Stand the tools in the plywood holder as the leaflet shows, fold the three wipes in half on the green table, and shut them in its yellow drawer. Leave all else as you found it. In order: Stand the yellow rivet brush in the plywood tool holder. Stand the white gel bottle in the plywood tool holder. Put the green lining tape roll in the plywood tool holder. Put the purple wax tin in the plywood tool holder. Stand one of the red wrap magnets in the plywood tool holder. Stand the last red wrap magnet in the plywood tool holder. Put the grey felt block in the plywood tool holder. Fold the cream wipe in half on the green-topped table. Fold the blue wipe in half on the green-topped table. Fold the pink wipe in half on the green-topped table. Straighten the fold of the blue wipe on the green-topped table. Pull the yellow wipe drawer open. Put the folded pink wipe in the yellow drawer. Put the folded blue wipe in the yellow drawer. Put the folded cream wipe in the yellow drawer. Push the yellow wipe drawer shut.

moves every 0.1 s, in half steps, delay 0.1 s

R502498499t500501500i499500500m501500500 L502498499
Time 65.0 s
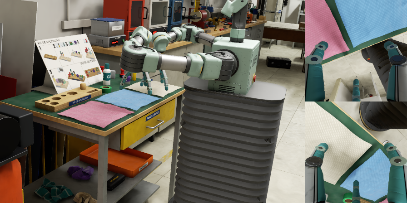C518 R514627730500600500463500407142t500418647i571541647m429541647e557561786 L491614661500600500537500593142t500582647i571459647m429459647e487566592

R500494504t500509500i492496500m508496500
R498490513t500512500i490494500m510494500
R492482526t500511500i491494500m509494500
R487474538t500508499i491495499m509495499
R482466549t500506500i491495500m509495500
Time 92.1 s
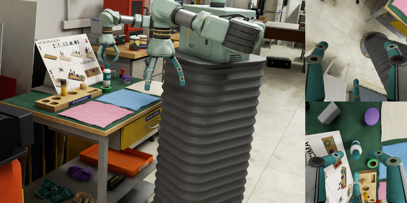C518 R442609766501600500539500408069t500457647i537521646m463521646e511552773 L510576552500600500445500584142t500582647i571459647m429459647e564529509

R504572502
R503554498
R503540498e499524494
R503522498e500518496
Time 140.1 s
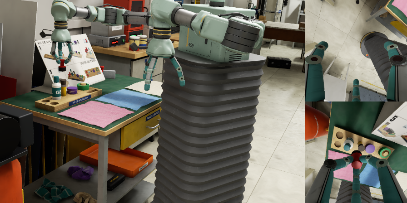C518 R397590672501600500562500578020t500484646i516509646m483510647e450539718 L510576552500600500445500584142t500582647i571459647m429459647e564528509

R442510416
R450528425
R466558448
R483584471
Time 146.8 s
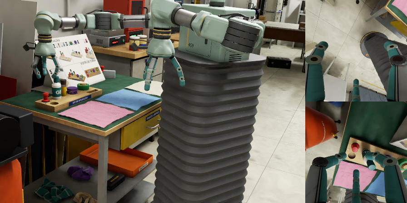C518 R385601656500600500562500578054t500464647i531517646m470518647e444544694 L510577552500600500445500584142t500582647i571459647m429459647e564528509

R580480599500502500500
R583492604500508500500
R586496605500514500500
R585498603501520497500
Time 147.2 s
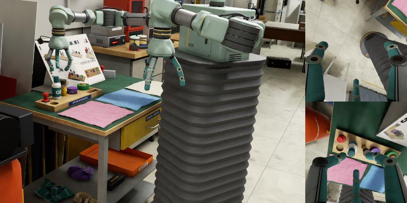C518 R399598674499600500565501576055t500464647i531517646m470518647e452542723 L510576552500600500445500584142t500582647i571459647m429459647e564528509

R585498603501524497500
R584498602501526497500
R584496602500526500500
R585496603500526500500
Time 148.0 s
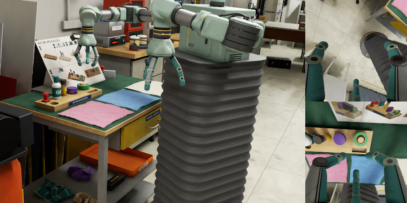C518 R424598707499600500583501556055t500464647i531517646m470518647e474538754 L510576552500600500445500584142t500582647i571459647m429459647e564528509

R569506612499526498500
R568508613500526500500
R566508614502526499500
R566508614502526499500
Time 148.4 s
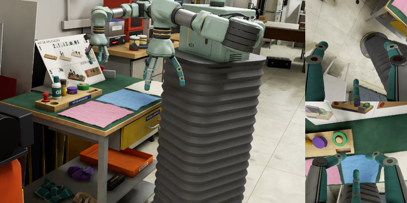C518 R436600726499600500591501542055t500464647i531517646m470518647e491531765 L510576552500600500445500584142t500582647i571459647m429459647e564528509

R566508614500526500500
R566508614500526500500e594474531
R566508614500526500500e588482525
R566508614500526500500
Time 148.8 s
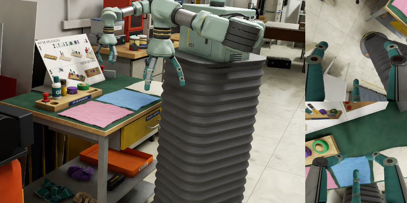C518 R446602745500600500596500528055t500464647i531517646m470518647e507525772 L510576552500600500445500584142t500582647i571459647m429459647e564528509

R566510614500526500500
R566508614500526500500
R566508614502526499500e569492508
R566508614502526499500e564500507
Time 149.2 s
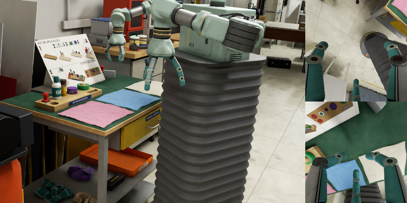C518 R458604767500600500599500512055t500464647i531517646m470518647e524522775 L510576552500600500445500584142t500582647i571459647m429459647e564528509

R566508614500526500500
R566508614501526502500
R566508614501526502500
R566510614503526501500e538508501
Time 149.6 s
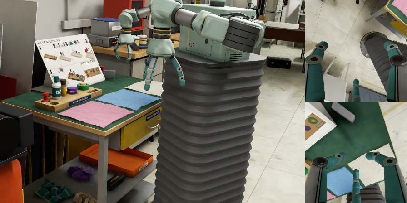C518 R469606786500600500600500496055t500464647i531517646m470518647e534522776 L510576552500600500445500584142t500582647i571459647m429459647e564528509

R566508614502526499500e529514502
R566508614502526499500e520518502
R566508614500522500500e513518502
R566510614500518500500e505522501
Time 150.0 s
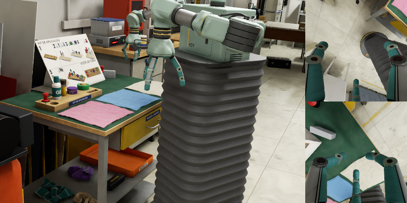C518 R479608805500600500598500482055t500464647i531517646m470518647e539524776 L510577552500600500445500584142t500582647i571459647m429459647e564528509

R563508609500512500500e497526502
R559506602
R551506588
R543504575
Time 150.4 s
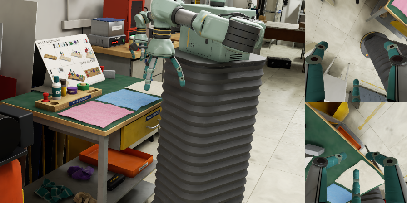C518 R488609821500600500597500477055t500464647i531517646m470518647e538528777 L510576552500600500445500584142t500582647i571459647m429459647e564528509

R533502557
R525500543503500501500
R517500525
R510498513
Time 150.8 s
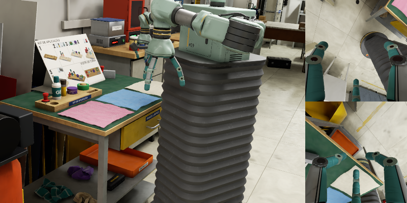C518 R493610831500600500597500477055t500464647i531517646m470518647e534532777 L510576552500600500445500584142t500582647i571459647m429459647e564528509

hold
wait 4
R502498499
R501498497
hold
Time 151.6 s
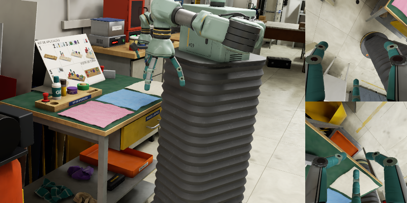C518 R493610832500600501597500477055t500464647i531517646m470518647e534532777 L510576552500600500445500584142t500582647i571459647m429459647e564528509

hold
hold
B499500501
B495497508
B486491522
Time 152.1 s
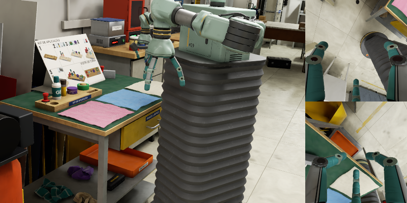C518 R493610832500600501597500477055t500464647i531517646m470518647e534532777 L510577552500600500445500584142t500582647i571459647m429459647e564528509

R504500502 B475483538
B465477552
B458472562
B454469569
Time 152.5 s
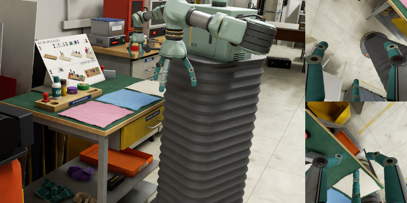C518 R479610832500600501599500486055t500464647i531517646m470518647e525533783 L523577555500600501437500578142t500582647i571459647m429459647e582528518

B452467573
B452467574
B455469570
B461473562
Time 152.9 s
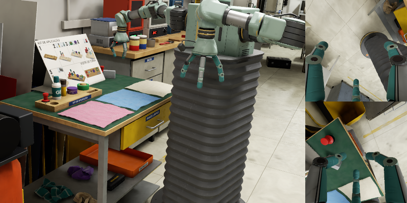C518 R448611832500600501600500510055t500464647i531517646m470518647e501532794 L555576573500600500421500561142t500582647i571459647m429459647e624528553

B468478550
B476484537
B485491521
hold
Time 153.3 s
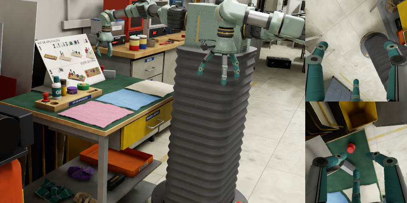C518 R430611828500600500598500522055t500464647i531517646m470518647e491532796 L569576585500600500414500551142t500582647i571459647m429459647e638528569

hold
hold
hold
hold
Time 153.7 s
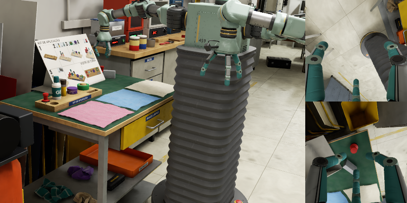C518 R429610826500600501597500523055t500464647i531517646m470518647e490532797 L571577585500600500413500550142t500582647i571459647m429459647e639528571

hold
hold
hold
hold
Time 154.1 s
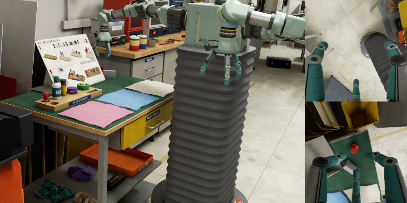C518 R429611827500600500597500523055t500464647i531517646m470518647e490532797 L571576586500600500413500550142t500582647i571459647m429459647e639528571

hold
hold
hold
R498506501t500504500i497499500m503498500
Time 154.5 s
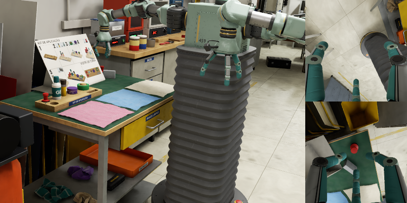C518 R429610827500600501597500523055t500464647i531517646m470518647e490532797 L571577585500600500413500550142t500582647i571459647m429459647e639528571

R496516500t500504499i496498499m505497498
R491528501t500510497i488493496m513492495
R488540500t500503499i497498499m503498499
R490552499t500499501i502501502m497501502
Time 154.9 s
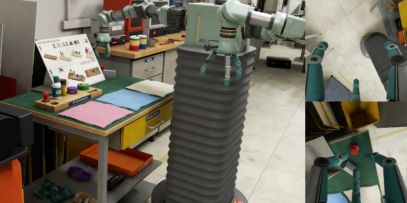C518 R428614827500600501597500523039t500471645i524514644m477513644e487536795 L571576585500600500413500550142t500582647i571459647m429459647e639528571

R493560500i505503503
R496560500m496502501
R498554501500500500500
R502544499
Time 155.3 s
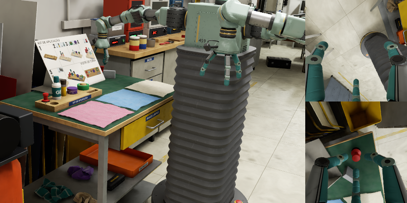C518 R426624827500600500597500523047t500468647i527516647m473515647e484544793 L571576585500600500413500550142t500582647i571459647m429459647e639528571

R502532499
R503518501
hold
R503500501
